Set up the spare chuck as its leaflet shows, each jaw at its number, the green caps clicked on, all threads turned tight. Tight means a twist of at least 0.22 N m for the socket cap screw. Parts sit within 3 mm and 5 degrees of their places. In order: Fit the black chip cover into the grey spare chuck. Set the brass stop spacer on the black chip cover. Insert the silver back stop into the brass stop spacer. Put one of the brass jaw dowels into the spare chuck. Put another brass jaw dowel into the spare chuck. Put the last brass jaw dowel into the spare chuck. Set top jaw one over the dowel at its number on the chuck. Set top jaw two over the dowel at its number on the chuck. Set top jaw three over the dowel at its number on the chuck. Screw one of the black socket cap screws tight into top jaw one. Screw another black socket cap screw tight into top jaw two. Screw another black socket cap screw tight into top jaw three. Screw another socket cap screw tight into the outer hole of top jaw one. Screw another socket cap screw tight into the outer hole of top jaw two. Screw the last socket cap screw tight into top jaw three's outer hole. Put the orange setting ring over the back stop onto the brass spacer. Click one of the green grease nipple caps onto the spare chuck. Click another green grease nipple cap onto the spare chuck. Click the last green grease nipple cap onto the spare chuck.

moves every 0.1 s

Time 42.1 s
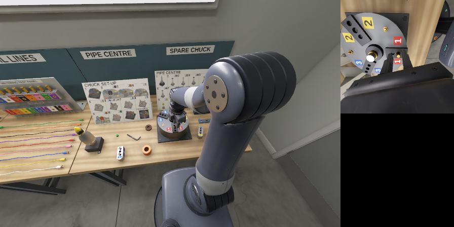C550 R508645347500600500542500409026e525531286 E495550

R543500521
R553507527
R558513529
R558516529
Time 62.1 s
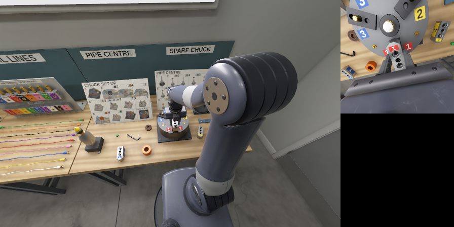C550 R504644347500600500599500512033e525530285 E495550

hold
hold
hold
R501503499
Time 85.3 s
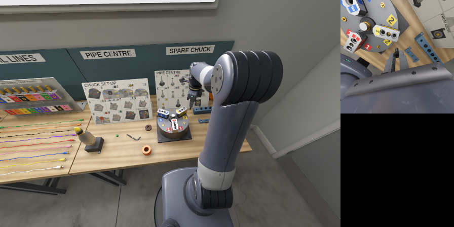C550 R529630373501600500527500596014e531534298 E495550

R479489478500449501500
R479491477500449500500
R478493476500448500500
R477496477500448501500
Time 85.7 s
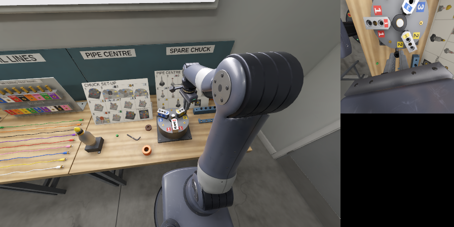C550 R519627363500600500452500588014e529531288 E495550

R477498478500449501500
R476500478500448500500
R476503478500448500500
R477506479499450501500
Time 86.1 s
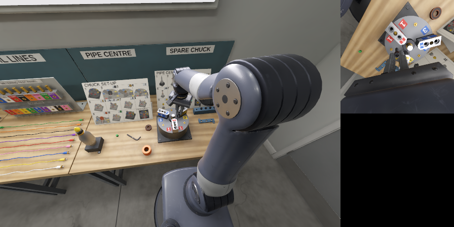C550 R510627355501600501408500538014e528529281 E495550

R481509483499456501500
R486510489500466501500
R494506494500482500500
R499502498500494500500
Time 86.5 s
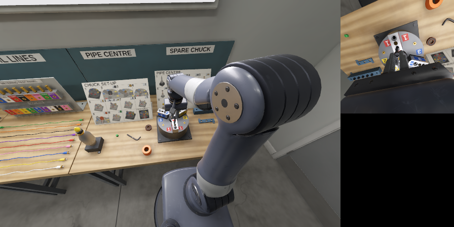C550 R503631349500600500401500488014e527529280 E495550

hold
hold
R500502501
R500504502
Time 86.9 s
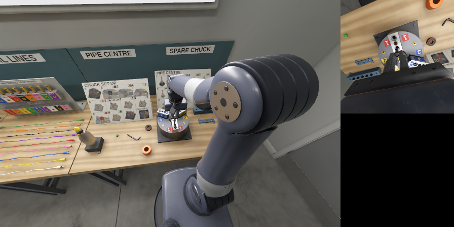C550 R503632350500600500401500488014e527529281 E495550

R500504501
R501503500
R501506499
R501510499
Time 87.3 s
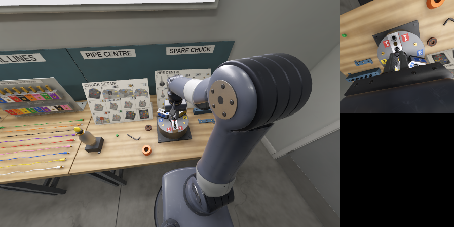C550 R503634350500600500401500489014e526530282 E495550

R501517500
R501521500
R500517500
R500509500
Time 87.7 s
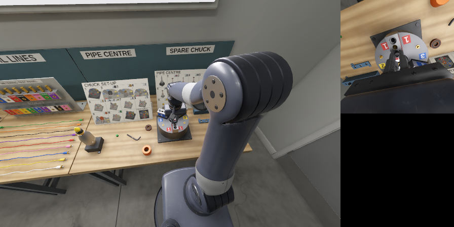C550 R503642350500600500401500489014e525531286 E495550

hold
hold
R500501500500525500500
R500501500501550500500
